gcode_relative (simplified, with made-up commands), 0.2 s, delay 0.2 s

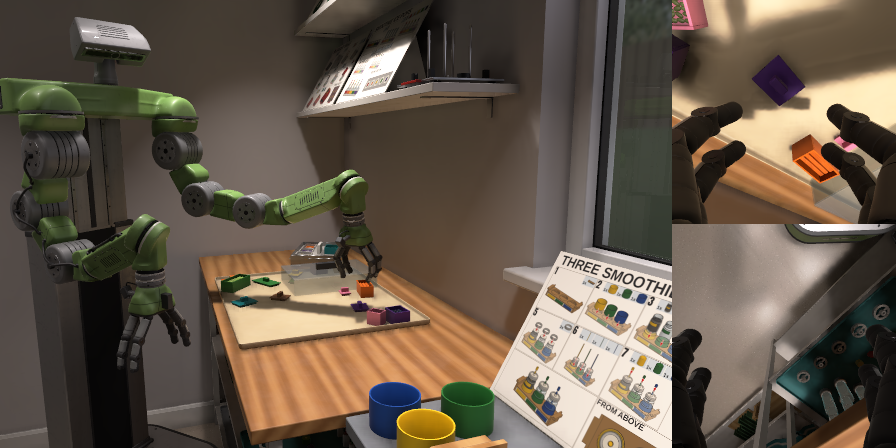R 400 -230 37, 0 0 -100, 0 100 0, 126, tips 18 -74 147, 18 74 147, -18 74 147, -18 -74 147. L 635 306 107, 1 17 -99, -99 12 1, 67, tips 19 42 146, 18 -41 146, -18 -41 146, -18 41 146. Base. Camera 1237 -988 480, -46 88 -16, 89 46 -1

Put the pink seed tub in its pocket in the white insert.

T2 G91 G1 X-0.2 Y-0.3 Z0.3 A0.0 B0.0 C0.0 S66.7
M100 (base) 29.5 -31.1 -0.1
